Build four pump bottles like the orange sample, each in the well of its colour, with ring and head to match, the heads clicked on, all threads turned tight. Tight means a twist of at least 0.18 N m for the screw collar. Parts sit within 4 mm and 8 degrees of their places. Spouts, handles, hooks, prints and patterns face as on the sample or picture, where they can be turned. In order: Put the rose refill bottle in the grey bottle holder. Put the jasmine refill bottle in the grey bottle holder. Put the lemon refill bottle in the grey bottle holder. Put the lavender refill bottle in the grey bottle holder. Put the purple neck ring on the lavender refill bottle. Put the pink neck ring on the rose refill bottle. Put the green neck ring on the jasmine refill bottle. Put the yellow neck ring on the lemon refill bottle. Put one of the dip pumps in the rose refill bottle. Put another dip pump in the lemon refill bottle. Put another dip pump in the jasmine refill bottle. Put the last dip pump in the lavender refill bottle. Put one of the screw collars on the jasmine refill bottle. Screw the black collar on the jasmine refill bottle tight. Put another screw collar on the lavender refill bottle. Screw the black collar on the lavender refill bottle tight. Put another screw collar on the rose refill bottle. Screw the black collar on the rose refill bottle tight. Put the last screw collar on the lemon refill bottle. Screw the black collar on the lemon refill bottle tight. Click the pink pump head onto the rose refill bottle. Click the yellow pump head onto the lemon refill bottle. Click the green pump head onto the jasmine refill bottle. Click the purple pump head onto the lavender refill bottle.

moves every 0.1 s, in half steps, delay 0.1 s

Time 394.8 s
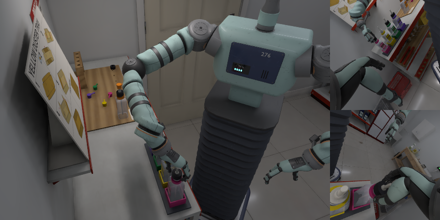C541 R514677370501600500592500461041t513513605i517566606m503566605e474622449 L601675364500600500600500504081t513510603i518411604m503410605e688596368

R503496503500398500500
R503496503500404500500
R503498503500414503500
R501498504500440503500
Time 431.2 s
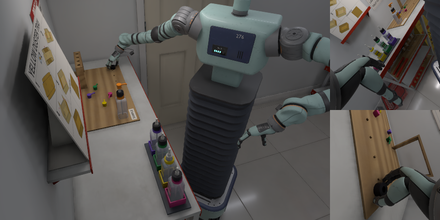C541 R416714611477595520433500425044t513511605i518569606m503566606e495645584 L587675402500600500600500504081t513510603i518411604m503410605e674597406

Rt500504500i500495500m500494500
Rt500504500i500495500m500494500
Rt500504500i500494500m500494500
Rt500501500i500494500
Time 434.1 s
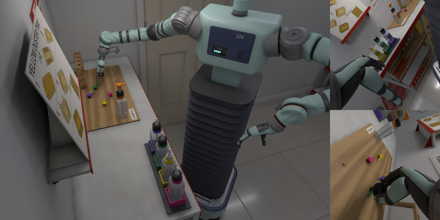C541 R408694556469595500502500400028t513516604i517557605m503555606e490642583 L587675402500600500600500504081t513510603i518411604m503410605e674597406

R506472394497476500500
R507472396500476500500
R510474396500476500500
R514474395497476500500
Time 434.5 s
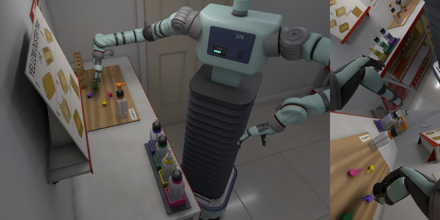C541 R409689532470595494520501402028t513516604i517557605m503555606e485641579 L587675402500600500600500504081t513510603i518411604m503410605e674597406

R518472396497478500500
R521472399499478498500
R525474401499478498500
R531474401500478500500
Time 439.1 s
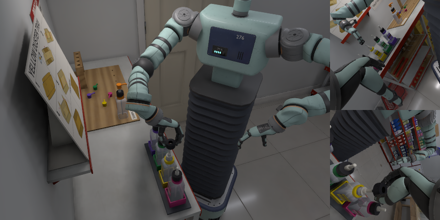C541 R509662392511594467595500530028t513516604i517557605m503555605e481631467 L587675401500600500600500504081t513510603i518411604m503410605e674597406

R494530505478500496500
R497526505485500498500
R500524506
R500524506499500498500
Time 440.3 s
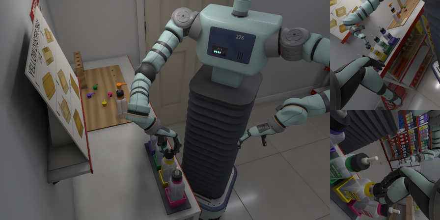C541 R508675392511592463595500530028t513516604i517557605m503555605e483640471 L587675402500600500600500504081t513510603i518411604m503410605e674597406

R500502500508500503500t502518496i500491498m501491496
R500500503
hold
hold
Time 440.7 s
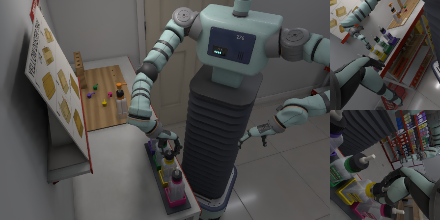C541 R508676391509595469595500530028t513516604i518557605m504555605e485637467 L587675401500600500600500504081t513510603i518411604m503410605e674597406

R498498504
hold
hold
Rt500509498i500496499m500496498
Rt500501500i500499500m500499500
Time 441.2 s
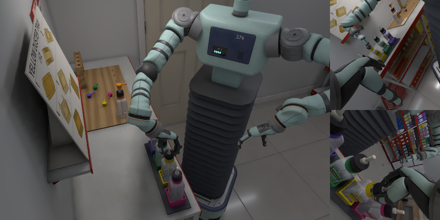C541 R508676392509595469595500530028t513516604i518557605m504555605e485637467 L587675402500600500600500504081t513510603i518411604m503410605e674597406

Rt500499500i500501500m500501500
Rt500499500i500502500m500502500
Rt500498500i500503500m500502500
Rt500498500i500503500m500503500
Rt500494500i500507500m500511500
Rt500497500m500509500
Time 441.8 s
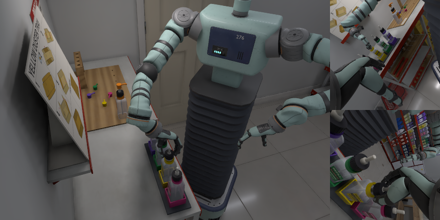C541 R508676392509595469595500530035t513513605i518561605m503559605e485637467 L587675402500600500600500504081t513510603i518411604m503410605e674597406

Rt500499500i500505500
hold
hold
Rt500501500
R500496503503504500500
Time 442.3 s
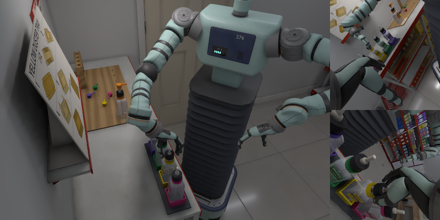C541 R508676392509595469595500530044t513511605i518567605m503567605e485637467 L587675402500600500600500504081t513510603i518411604m503410605e674597406

R500496503506510500500
R498496501508516501500
R500498500514522501500
R500496500517526501500
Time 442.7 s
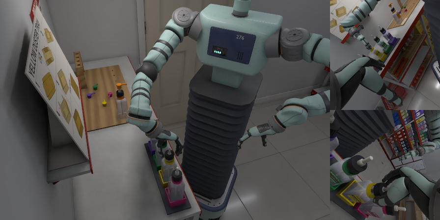C541 R508676391506596474598499521043t513511605i518567605m503567605e484637467 L587675402500600500600500504081t513510603i518411604m503410605e674597406

R500496500517526501500
R500496500517526501500
R500496500516528500500
R498496501516528500500
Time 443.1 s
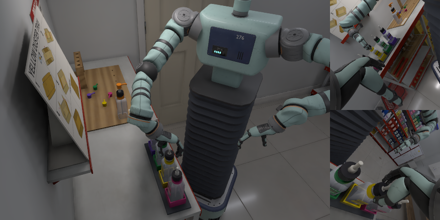C541 R508676391502599487600498500043t513511605i518567605m503567605e485635466 L587675402500600500600500504081t513510603i518411604m503410605e674597406

R498498501517526501500
R498498501514522501500
R501496502510518499500
R500496503506510500500
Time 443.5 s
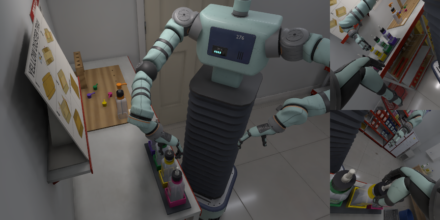C541 R508676391500600498598500482043t513511605i518567605m503567605e484634466 L587675402500600500600500504081t513510603i518411604m503410605e674597406

R498496504501504502500
hold
hold
Rt500503500i500497500m500497500
R498496501t500505500i500495500m500495500
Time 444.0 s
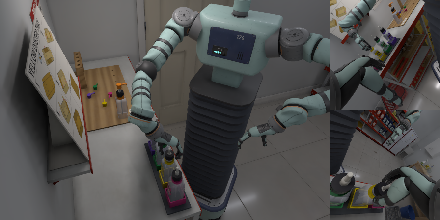C541 R508676391499600500598501478043t513511605i518567605m503567605e484634466 L587675402500600500600500504081t513510603i518411604m503410605e674597406

R500496500500502500500t500505500m500495500
Rt500505500i500495500m500495500
R500498503500504500500t499500500i500499500m500499500
R500498503500510500500t500511498i499493499m500496499
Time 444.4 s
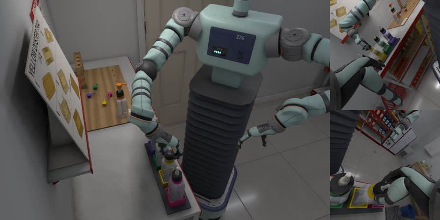C541 R508676391499600500597501477033t513516605i518561605m503561605e484634466 L587675402500600500600500504081t513510603i518411604m503410605e674597406

R500496503500532500500t502522494i499485496m500493498
R498498504500558500500t503530490i499480494m500490497
R498498504499580498500t503524493i499483495m500493498
R498498504499596498500t503521494i499484496m500493498e472534553
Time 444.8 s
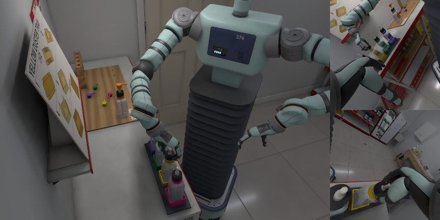C541 R508676390499600501584501446027t512520604i518560605m503559605e480637471 L587675401500600500600500504081t513510603i518411604m503410605e674597406

R498498504500602500500t503516496i500488497m500495499
R500498503500602500500t503512497i500491498m501497499
R500498503500602500500t502508499i500493499m501498500e512526511
R498498501500604500500t502506499i499495499m500499500
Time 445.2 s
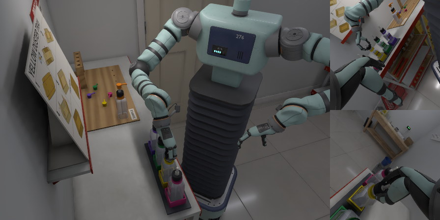C541 R508676391500600501523501403028t512519604i518560605m503559605e475643480 L587675402500600500600500504081t513510603i518411604m503410605e674596406

R498498501498604501500t502504499i499496499
R498498501498604501500m500499500
R498498501501604502500t502503500i500497500
R498498504501604502500t502504500e588514452
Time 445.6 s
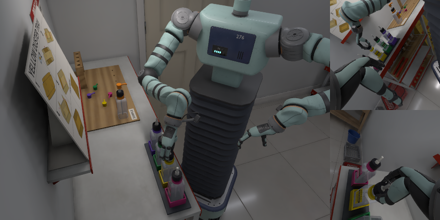C541 R507676390501600500446501416030t512517604i518560605m503559605e485649477 L587675402500600500600500504081t513510603i518411604m503410605e674596406

R500498506501604502500t502508499i500494499
R500498503503602503500t502507499i500495499e610498452
R501498504503590503500m500498500e588478452
R502498506503574503500t501505499i500496499e559466459
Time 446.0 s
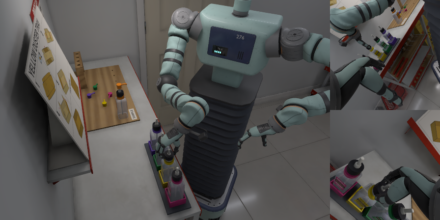C541 R507676390501600499403501477029t512518605i518560606m504559605e506652467 L587675402500600500600500504081t513510603i518411604m503410605e674597406

R500498506501544502500t501504499i499497499
R500498506m500499500
R500496506501502502500t502503500
Rt502504500i500497500
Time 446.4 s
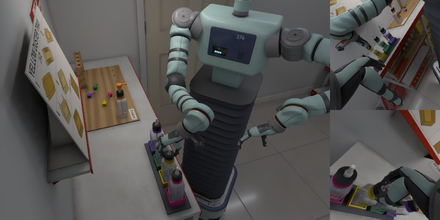C541 R507676391500600500400500504030t512517604i518560605m504558606e514648462 L587675401500600500600500504081t513510603i518411604m503410605e674597406

Rt502507499i500496499m500499499
Rt501505499i500497499
Rt500501500i500499500m500499500
R500498503500498500500t500499500i500501500m500501500e487494498
R498498504500494500500t500498500e480494499
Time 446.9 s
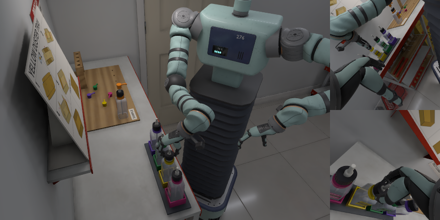C541 R508676391500600500400500504030t512517604i518560605m504559605e515647462 L587675401500600500600500504081t513510603i518411604m503410605e674597406

R498496504499488498500t500497500i500502500m500503500e476496503
R500496503499470498500t500497500i500503500m500503500
R497498503500448500500t500495500i500505500m500507500
R497498503500426500500t500498500
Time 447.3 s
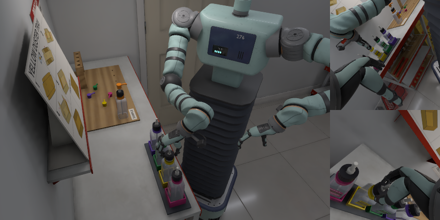C541 R508676391500600500400500492035t512514605i518562605m504561605e509647463 L587675401500600500600500504081t513510603i518411604m503410605e674596406

R498496504502410499500m500504500
R498496504502404499500
R500496503500402497500
R500496503500402497500
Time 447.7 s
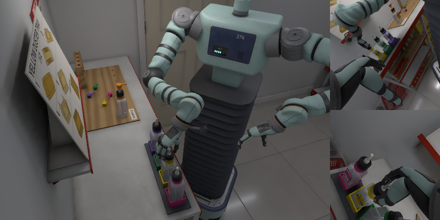C541 R508676391499600501425500434042t512512605i518566605m504566605e488645471 L587675402500600500600500504081t513510603i518411604m503410605e674596406

R498496501499402498500
R500496500499402498500
R498496501500402497500
R498494501500404497500
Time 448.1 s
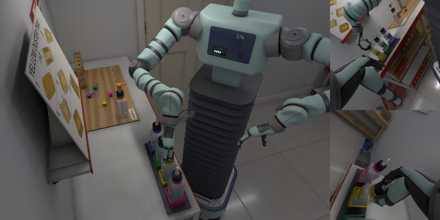C541 R508677391499600501491501400042t512512605i518566605m504566605e474639479 L587675402500600500600500504081t513510603i518411604m503410605e674596406

R498494501499406498500
R498494501499404498500
R500494500499404498500
R500496500499404498500
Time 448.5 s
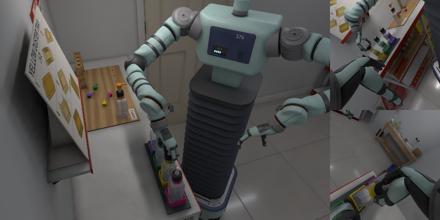C541 R508677391499600501560501420042t512512605i518566605m504566605e472634478 L587675402500600500600500504081t513510603i518411604m503410605e674596406

R501496502500404500500
R503494503500414500500
R504496505500432500500
R501496504500460500500
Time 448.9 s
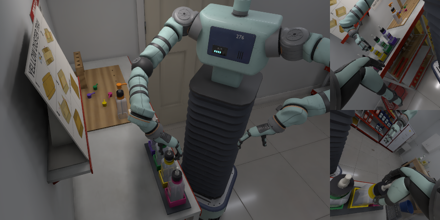C541 R508676391500600500598500478042t512512605i518566605m504566605e482630465 L587675401500600500600500504081t513510603i518411604m503410605e674596406

hold
hold
hold
hold
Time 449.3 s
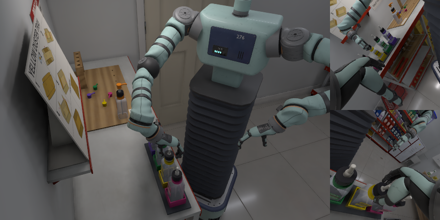C541 R508676391500600500600500496042t512512605i518566605m504566605e487627461 L587675401500600500600500504081t513510603i518411604m503410605e674596406

hold
Rt500506500i500495500m500495500
hold
R498498501500502500500i500495500m500495500
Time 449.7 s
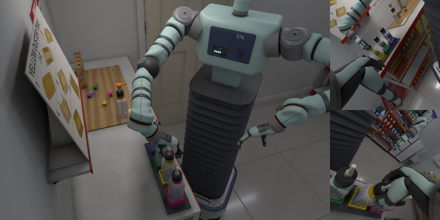C541 R508676391500600500600500496040t512513605i518566605m504566605e487627461 L587675402500600500600500504081t513510603i518411604m503410605e674596406

R498498501500504500500t501505499i500497499m500498499
R500496503500504500500t501516496i499490498m500495498
R498496504500510500500t503526492i499484496m500492498
R500496503499532498500t503526491i499482495m500492498
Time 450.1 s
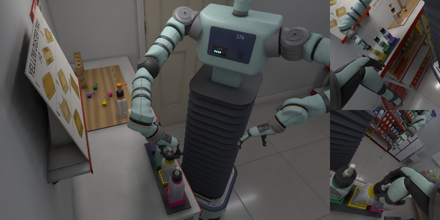C541 R508676390499600500600501494030t513519604i518561605m504561605e487627461 L587675402500600500600500504081t513510603i518411604m503410605e674596406

R500498503499558498500t503524492m500492498
R497498505500582500500t503520494i499485496m500493498
R497498505500598500500t502516496i500487498m500494499
R498498504500602500500t502512497i500490498m500496499e458516552
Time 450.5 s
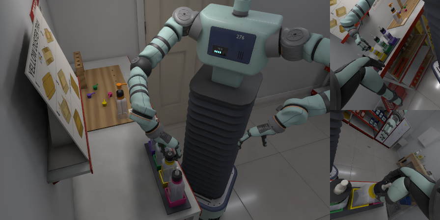C541 R508677390499600501588501453027t512521604i518561605m503559605e477632471 L587675401500600500600500504081t513510603i518411604m503410605e674596406

R500498503497602500500t502509498i500493498m501498499
R501498502497598500500t502506499i499495499
R501498502500598500500t501505499i499496499m500499500
R498498501500602500500t501504499m500499500
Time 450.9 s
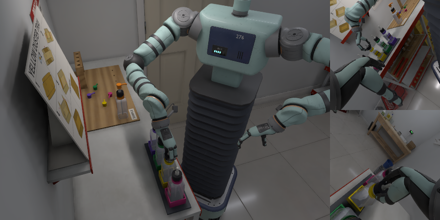C541 R508677391499600500531501405029t512519604i518561605m504560605e470634479 L587675402500600500600500504081t513510603i518411604m503410605e674596406

R498498501500604500500t502507499i500495499
R498498501500604500500t502508499i500494499m500498500
R498496501498606501500t502511498i500493499m500497499
R500496503500606503500t502512498i499492499
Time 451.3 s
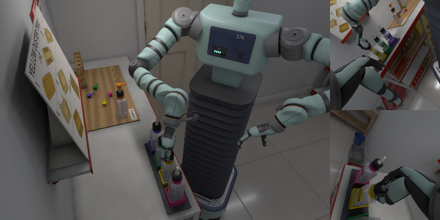C541 R508677390501600501455501411029t512519604i518560605m504560605e477638474 L587675402500600500600500504081t513510603i518411604m503410605e674596406

R500498503501604502500t502511498
R498498504501594502500t502509499i499493499
R500498506503576503500t502507499i500495499m500498500
R501500507503542503500t502506499i500496499m500499500
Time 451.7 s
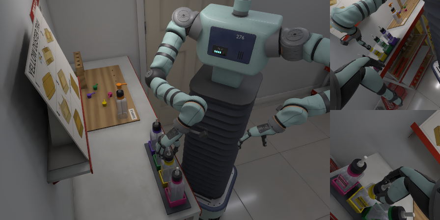C541 R507676390501600499405501468029t512519604i518560606m503559605e496644465 L587675401500600500600500504081t513510603i518411604m503410605e674596406

R501500507501514502500t502504499i500497499
hold
Rt501503500i500498500m500499500
Rt501505500i499496500
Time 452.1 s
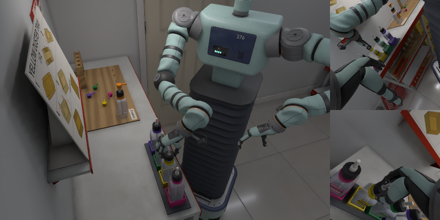C541 R507677391500600500401500487030t512518604i518561605m503560605e503645463 L587675402500600500600500504081t513510603i518411604m503410605e674597406

Rt502508498i499494499m500498499
Rt501504499i500497499m500499499
Rt500500499i501500500m500500499
R497496503500496500500t500499500i500501500m500501500
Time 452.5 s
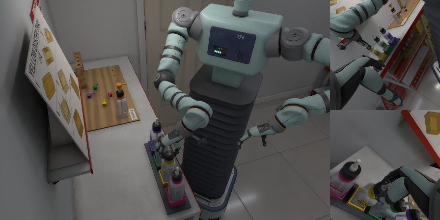C541 R508677391500600500401500487030t512518604i518561605m503560605e503644463 L587675402500600500600500504081t513510603i518411604m503410605e674596406

R498496504500494500500t500498500i500502500m500502500
R500496503500480500500t500498501i500503500m500503501
R500496503500458500500t500497500i500503500m500504501
R497496503500436500500t500496500i500503500m500504500
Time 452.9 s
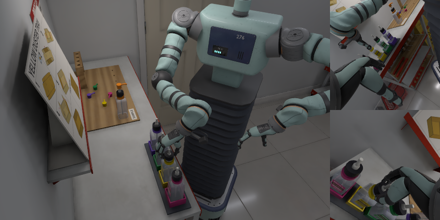C541 R508677390500600500403500475034t512516605i518563605m503562605e501644463 L587675401500600500600500504081t513510603i518411604m503410605e674597406

R497498503500418497500m500503500
R500498503500406497500i500502500m500502500
R500496503502402499500
R500496503500402500500t501500500m500501500
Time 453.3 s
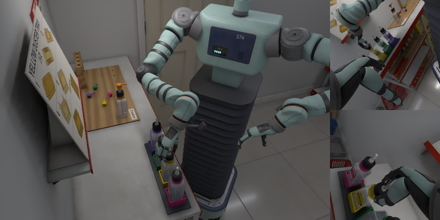C541 R508677390500600501438500422041t512513604i518566605m503565605e484641471 L587675402500600500600500504081t513510603i518411604m503410605e674597406

R500496503499402498500
R498496501500402497500
R498496501500404497500
R500494500500408497500
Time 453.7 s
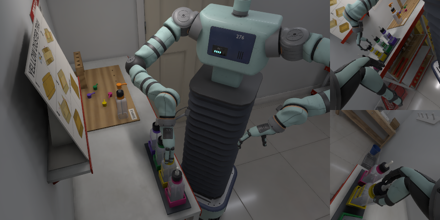C541 R508677391499600501508501400041t513513604i518566605m503566605e472636478 L587675402500600500600500504081t513510603i518411604m503410605e674596406

R500494500500410497500
R498496501500408497500
R500496503499404498500
R501496502499410498500
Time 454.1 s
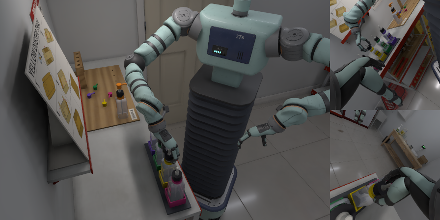C541 R507677390499600501571501429041t513513604i518566605m503566605e471632476 L587675402500600500600500504081t513510603i518411604m503410605e674596406

R503496503499420498500
R503494503499444498500
R503496503500476500500
hold
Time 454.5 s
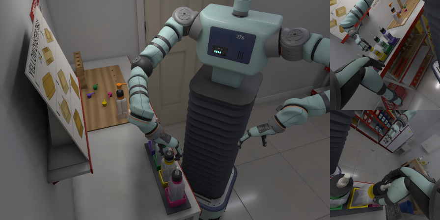C541 R508677390501600500596499473041t513513604i518566605m503566605e480630467 L587675401500600500600500504081t513510603i518411604m503410605e674596406

hold
hold
hold
R497496503t500503500i500497500m500497500
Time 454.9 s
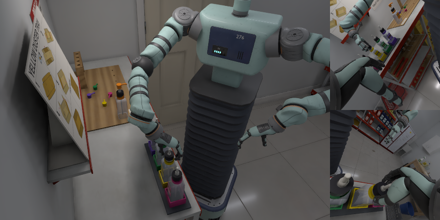C541 R508677390500600500596500473041t513513604i518566605m503566605e481629466 L587675402500600500600500504081t513510603i518411604m503410605e674596406

Rt500505500i500495500m500495500
R498496504t500505500i500495500
R500496506500502500500t500505500i500496500m500496500
R500496506500504500500t501510498i499493498m500497499
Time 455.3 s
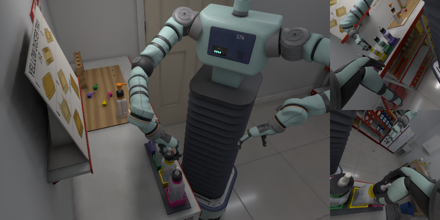C541 R508677390500600500596500473033t513516605i518562606m503562605e480629466 L587675401500600500600500504081t513510603i518411604m503410605e674596406

R498498504500510500500t502522494i499485496m500493498
R500498503500528500500t503529490i499480494m500491497
R500498503500550500500t502524492i499482495m500493498
R497498503498572501500t503521493i499484496
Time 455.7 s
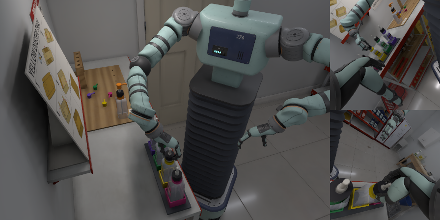C541 R508677390500600501590501457027t512520604i518560605m503559604e478630469 L587675401500600500600500504081t513510603i518411604m503410605e674596406

R497498503498586501500t503517495i499487497m501495499
R498496504499588498500t503513497i500490498m501497499
R500498503499586498500t502509499i500492499m501498500
R500498503500586500500t502506499i500494499m500499500e497508508
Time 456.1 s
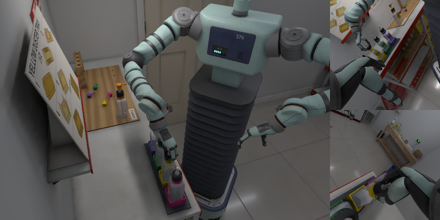C541 R507677391499600501547501412028t512520604i518561605m504559605e470631478 L587675402500600500600500504081t513510603i518411604m503410605e674596406

R500498503500588500500t501505499i500495499
R498498501500590500500t502504499i500496499m499500500
R498498501500592500500t502503500i499497500
R498498501498594501500
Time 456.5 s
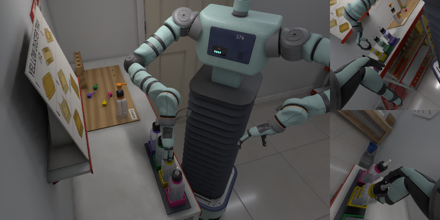C541 R507677391500600501482501402029t512518604i518560605m503559605e471633478 L587675402500600500600500504081t513510603i518411604m503410605e674597406

R498498501500596503500t502507499i499495499m500499500
R500498503501596502500m501499500
R498498504501592502500t502506499m501498500
R498498504501582502500t501505499m500499500
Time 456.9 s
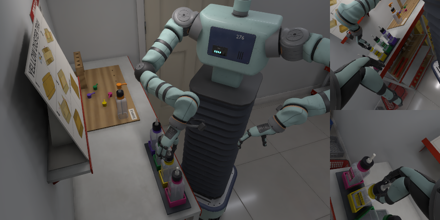C541 R507677391501600500421501439029t512518605i518560605m503559605e482638469 L587675402500600500600500504081t513510603i518411604m503410605e674597406

R498498504501566502500i500496500
R500498506501538502500
hold
Rt502504499
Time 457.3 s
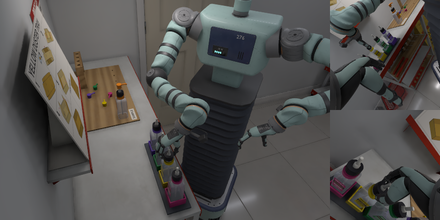C541 R507677391501600500403501474029t512518604i518560606m503559605e495641463 L587675401500600500600500504081t513510603i518411604m503410605e674597406

Rt502503500i500497499
hold
Rt501503500
Rt501502500i500499500m501500500
Rt500501500i500500501m500501500
